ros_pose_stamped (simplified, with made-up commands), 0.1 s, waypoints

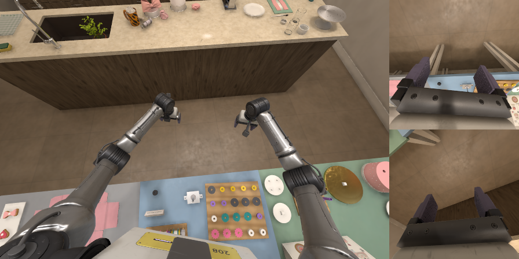R 549 -217 310, -7 0 -100, 5 100 0, 79. L 543 202 273, 0 0 -100, 0 -100 0, 94. Base. Camera 215 8 1002, 36 5 -93, 15 -99 0
right_pose: {position: {x: 0.5486, y: -0.2173, z: 0.3096}, orientation: {x: -0.027, y: -0.999, z: -0.001, w: 0.035}}
right_gripper: {position: 0.0789}
left_pose: {position: {x: 0.5428, y: 0.2017, z: 0.2727}, orientation: {x: 1.000, y: 0.000, z: 0.000, w: 0.000}}
left_gripper: {position: 0.0940}
base: {forward: 0.0000, left: 0.0000, turn_left: 0.000}

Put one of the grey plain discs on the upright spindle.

right_pose: {position: {x: 0.4834, y: -0.1984, z: 0.2764}, orientation: {x: -0.080, y: -0.990, z: -0.008, w: 0.116}}
right_gripper: {position: 0.0620}
left_pose: {position: {x: 0.5418, y: 0.2020, z: 0.2726}, orientation: {x: 1.000, y: 0.000, z: 0.000, w: 0.000}}
base: {forward: 0.0000, left: 0.0002, turn_left: 0.000}
